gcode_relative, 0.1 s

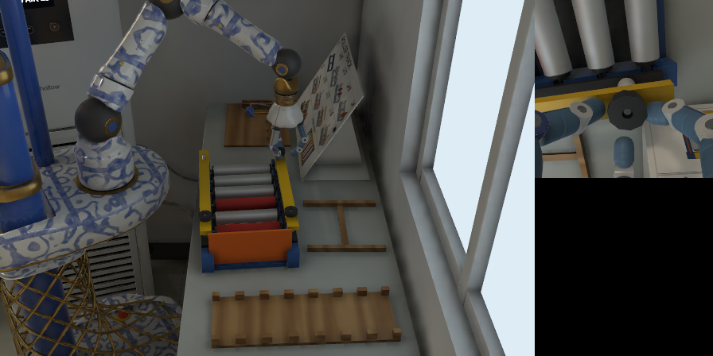R 494 -159 116, 0 0 -100, 89 45 0, 34, tips 0 -26 146, 20 16 146, -20 12 145. Base. Camera -302 -1437 1071, 41 71 -57, 87 -50 0

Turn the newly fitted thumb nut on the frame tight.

G91 G1 X-0.1 Y-0.3 Z0.3 A-0.1 B0.1 C11.0 S39.3
